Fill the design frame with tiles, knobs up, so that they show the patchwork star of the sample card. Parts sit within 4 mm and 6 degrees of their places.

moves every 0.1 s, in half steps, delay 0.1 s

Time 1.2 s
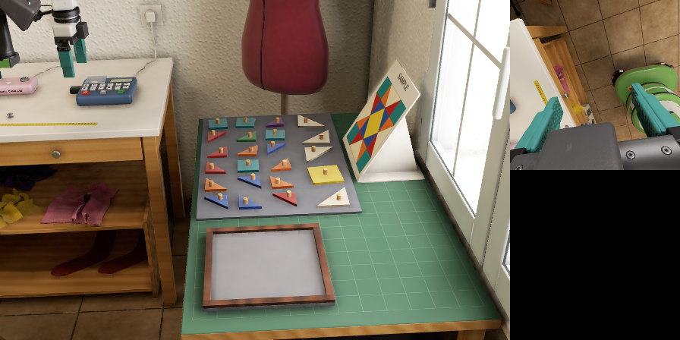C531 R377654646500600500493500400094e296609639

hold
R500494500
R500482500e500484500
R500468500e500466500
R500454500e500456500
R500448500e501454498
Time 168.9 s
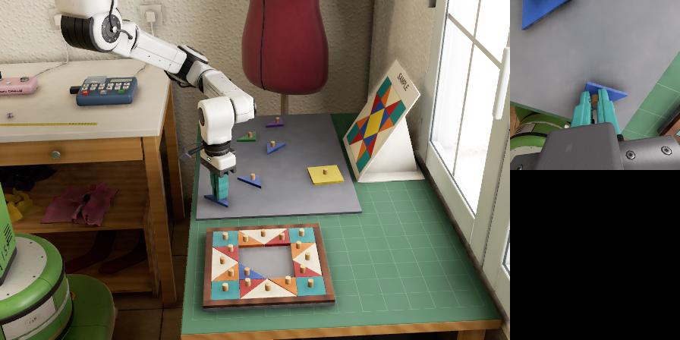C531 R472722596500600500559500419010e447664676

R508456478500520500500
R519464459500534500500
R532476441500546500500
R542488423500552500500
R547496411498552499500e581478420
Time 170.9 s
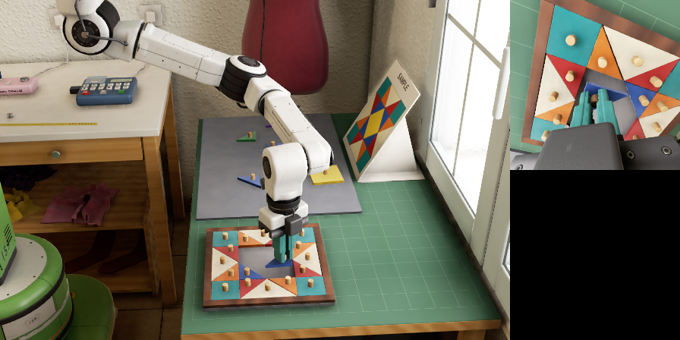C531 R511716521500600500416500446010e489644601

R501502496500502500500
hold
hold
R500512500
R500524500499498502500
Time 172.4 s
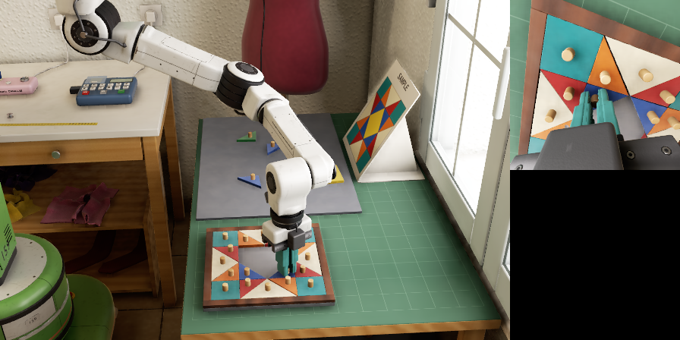C531 R512724520500600500415500447013e488647597

hold
hold
hold
R500484500
R499468502
R498456512501498498500
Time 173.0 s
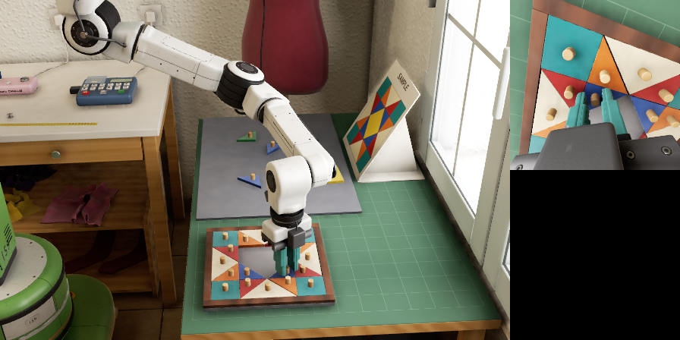C531 R512722520500600500415500447020e488647597

R496456526501494498509
R491468548500492500500
R486484569500490500500
R483496591500488500500e501504595
R480500604502488501500e494502605
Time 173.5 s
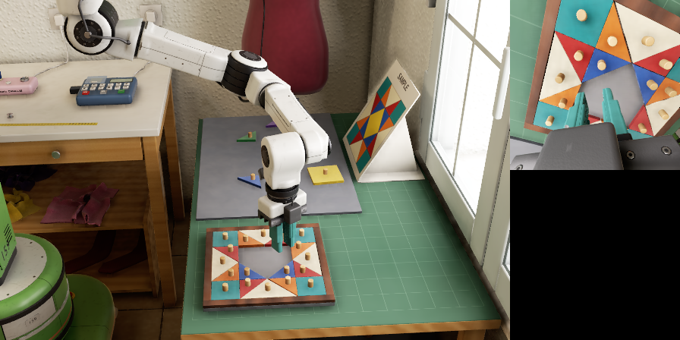C531 R510714532501600500419501441026e490644609

R479500611500488503500e486504612
R478500610500488503500e478506612
R479500611502490501500e472504607
R478500610502490501500e466502605
R479500611500488500500e459500604
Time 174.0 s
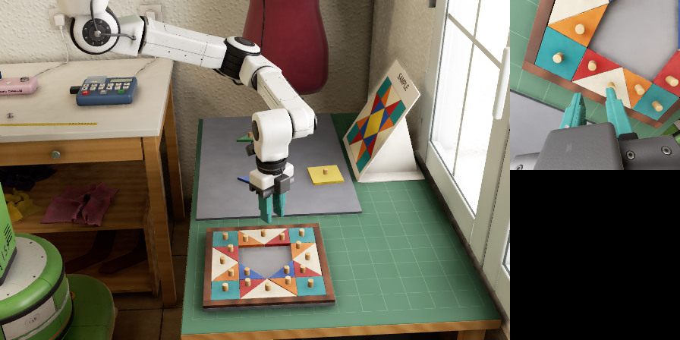C531 R505714560500600500425500434029e486645637

R479500611500488500500e453498602
R479500611502488501500e447496597
R479500608502488501500e442494593
R479500608502490501500e436490590
R479502608502490501500e432486586
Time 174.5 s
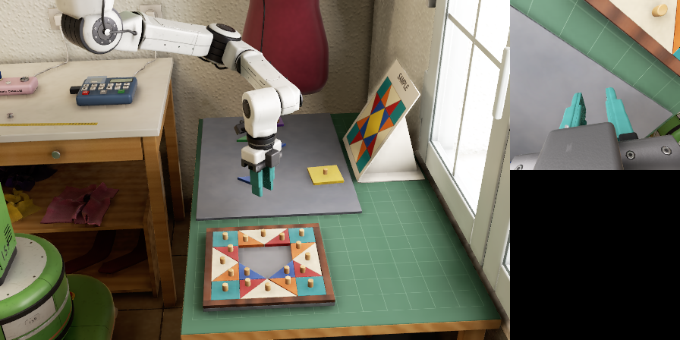C531 R499714589501600500433500426029e473645664

R480504607500488500500
R480506601500488500500
R483506588502490501500
R487506571502490501500
R491506548
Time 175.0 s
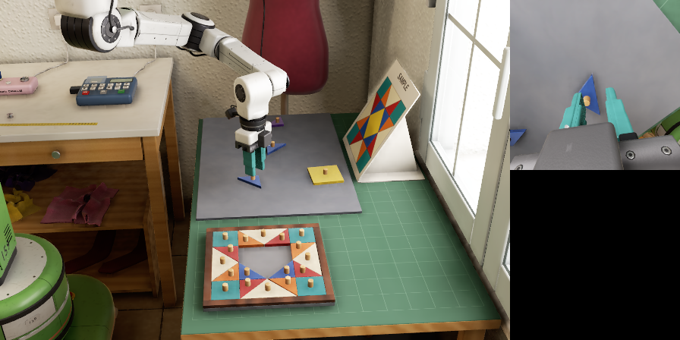C531 R494716615500600500441500420029e454642684

R494506529500496500500
R497504513
hold
hold
hold
R498516499
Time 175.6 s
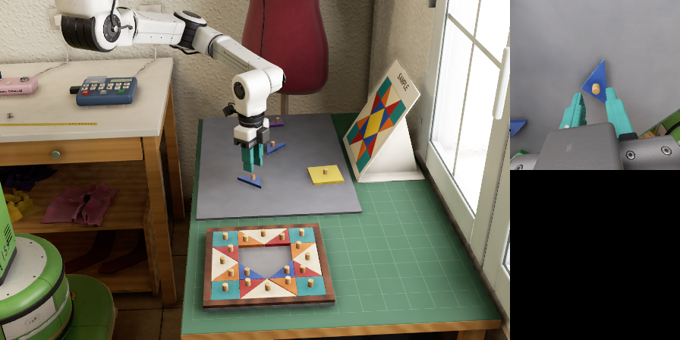C531 R493717620500600500443500418029e448642688

R498534499e502512494
R498538499
R500528500500500500470
R500518500
R500508500
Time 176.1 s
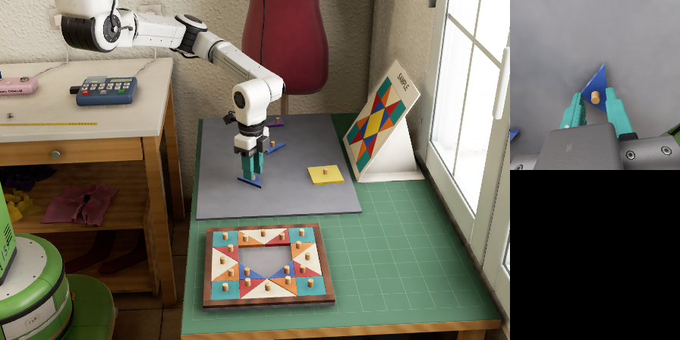C531 R493723620500600500443500418029e448645687

hold
hold
hold
hold
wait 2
R500484500
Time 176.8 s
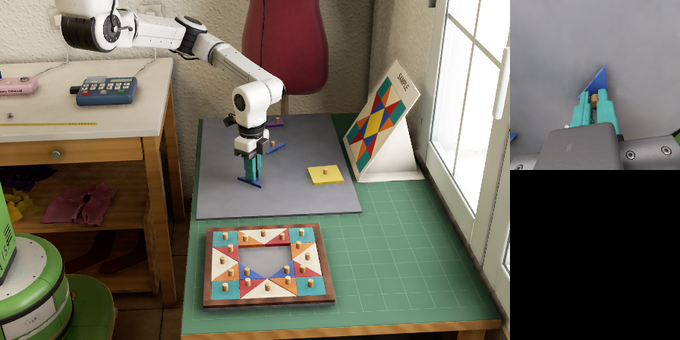C531 R493725620500600500443500418010e448646686

R500468497
R502458488
R504456477
R509464458
R513476438500502500500
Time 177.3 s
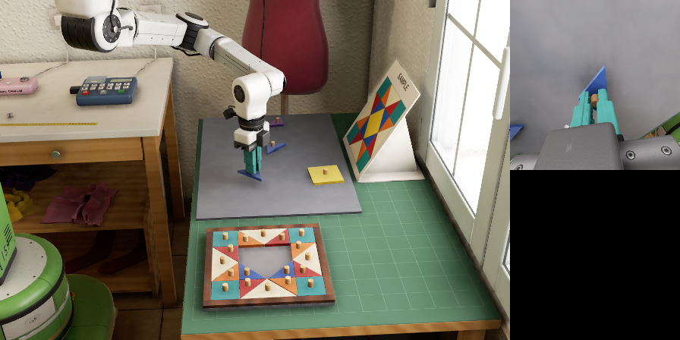C531 R493717618500600500443500418010e450643686

R517488418500504500500e567504446
R521496407e571508435
R522500403500502500500e569512428
R520500402500502500500e565514424
R520498402498504499500e560510420
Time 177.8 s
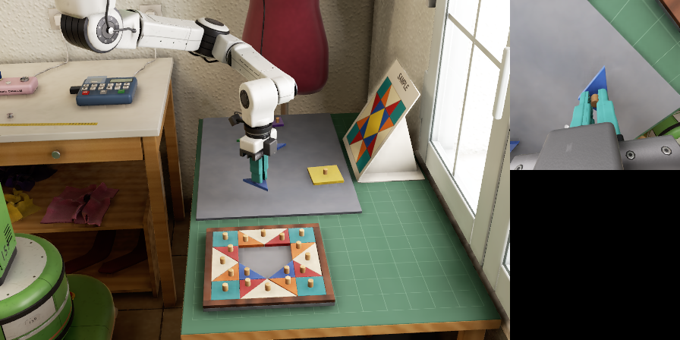C531 R498714597500600500441500419010e466644672

R520500402e556508419
R522500403500502500500
R522500403500502500500
R522498403498504499500
R520502402e535500409
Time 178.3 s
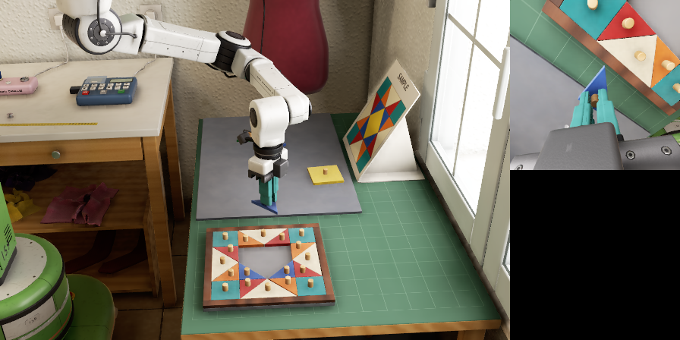C531 R504714571499600501439500421010e481646650

R521504405e531498408
R518506411500502500500e525498411
R515508424500504500500
R513508438
R511508457
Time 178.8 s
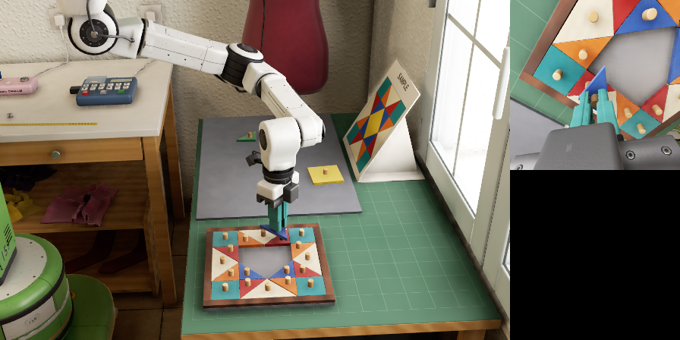C531 R509715547499600501437500422010e488646626

R506508474
hold
R500500497
hold
hold
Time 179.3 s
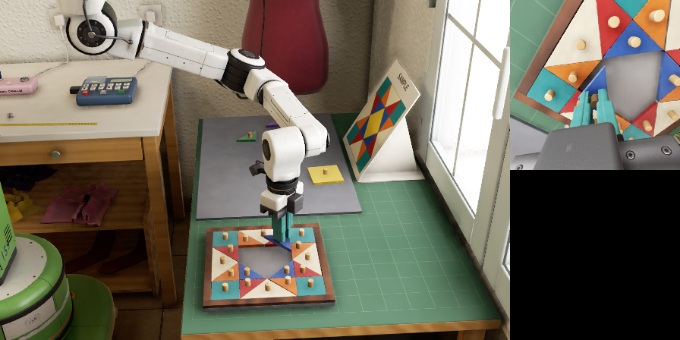C531 R510717541500600500437500422010e489647620

hold
R502512501
R503524500
R500528500
R500524500
R502518501
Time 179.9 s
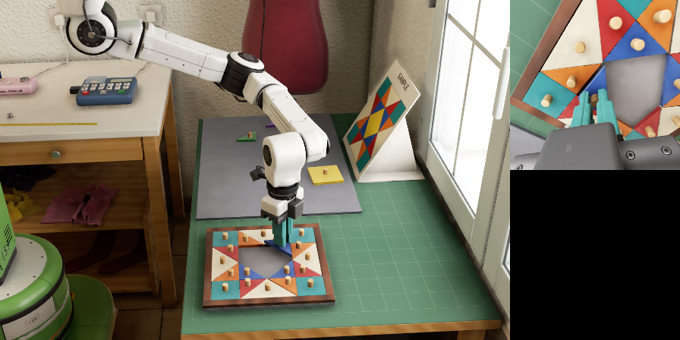C531 R510721541499600500437500422010e488649619

R503510503
R502506504
R500504503498500499510
hold
R500500500
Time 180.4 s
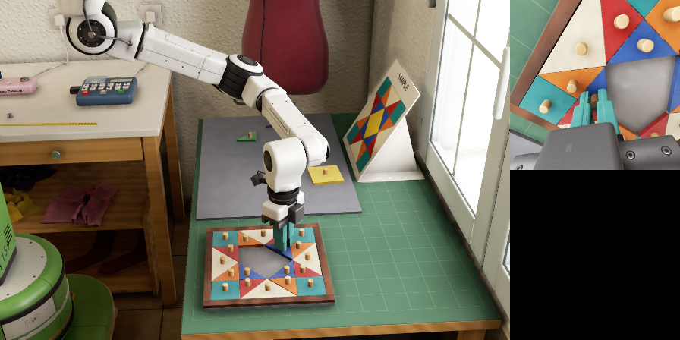C531 R511724541500600500437500423010e487651619

hold
hold
hold
R500484500
R500468503502502501500e509478502
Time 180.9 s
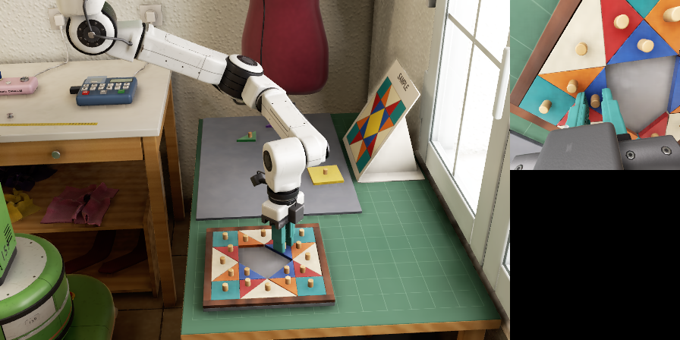C531 R511724541500600500437500423020e487651620

R500456513502500501500
R499456526500498500509
R498470548
R499484570500498500500
R498496592500496500500e482496587
